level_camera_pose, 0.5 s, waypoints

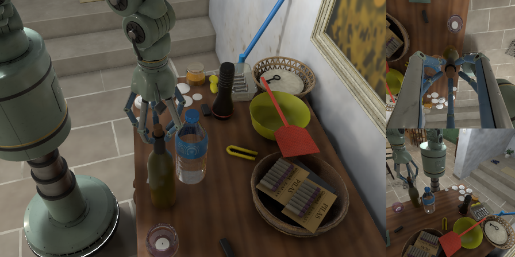R -72 598 546, -1 100 1, -75 -1 67, 43, tips 0 -29 191, 26 -8 190, 16 22 190, -16 22 190, -26 -8 190. Camera 902, 1 73 68, 100 -2 0
R482649387499600501425499567043t500500500i500500500m500500500r500500500l500500500

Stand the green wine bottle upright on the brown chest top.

R482656386500600500425500566033t500507501i493502502m497496502r504494502l506502502
